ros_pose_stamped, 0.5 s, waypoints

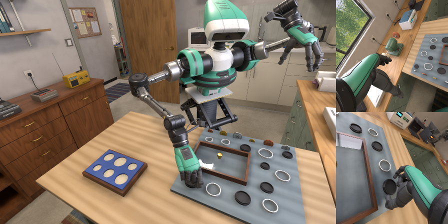R 535 -458 30, 0 0 -100, 100 -3 0, 38, tips 15 11 114, 15 83 115, 6 44 74, -10 40 66, -22 39 60. L 493 27 363, 0 0 -100, -100 0 0, 96, tips 15 12 123, 21 -106 124, 4 -106 125, -13 -107 122, -28 -104 102. Base. Camera 905 -671 564, -81 31 -49, 39 92 -8
right_pose: {position: {x: 0.5352, y: -0.4582, z: 0.0298}, orientation: {x: -0.719, y: -0.695, z: 0.001, w: 0.002}}
right_gripper: {position: 0.0379}
right_thumb: {thumb_x: 0.0147, thumb_y: 0.0106, thumb_z: 0.1140}
right_index: {index_x: 0.0146, index_y: 0.0832, index_z: 0.1147}
right_middle: {middle_x: 0.0064, middle_y: 0.0439, middle_z: 0.0745}
right_ring: {ring_x: -0.0098, ring_y: 0.0402, ring_z: 0.0657}
right_little: {little_x: -0.0217, little_y: 0.0385, little_z: 0.0595}
left_pose: {position: {x: 0.4927, y: 0.0271, z: 0.3628}, orientation: {x: 0.708, y: -0.707, z: 0.000, w: 0.000}}
left_gripper: {position: 0.0960}
left_thumb: {thumb_x: 0.0151, thumb_y: 0.0120, thumb_z: 0.1231}
left_index: {index_x: 0.0211, index_y: -0.1057, index_z: 0.1242}
left_middle: {middle_x: 0.0040, middle_y: -0.1062, middle_z: 0.1253}
left_ring: {ring_x: -0.0125, ring_y: -0.1069, ring_z: 0.1216}
left_little: {little_x: -0.0281, little_y: -0.1044, little_z: 0.1022}
base: {forward: 0.0000, left: 0.0000, turn_left: 0.000}

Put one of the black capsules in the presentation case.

right_pose: {position: {x: 0.5382, y: -0.4596, z: 0.0154}, orientation: {x: -0.722, y: -0.692, z: 0.002, w: -0.004}}
right_gripper: {position: 0.0380}
right_thumb: {thumb_x: 0.0145, thumb_y: 0.0105, thumb_z: 0.1137}
right_ring: {ring_x: -0.0098, ring_y: 0.0402, ring_z: 0.0655}
right_little: {little_x: -0.0215, little_y: 0.0386, little_z: 0.0595}
left_pose: {position: {x: 0.4930, y: 0.0270, z: 0.3627}, orientation: {x: 0.708, y: -0.707, z: 0.000, w: 0.000}}
base: {forward: -0.0001, left: -0.0002, turn_left: 0.000}
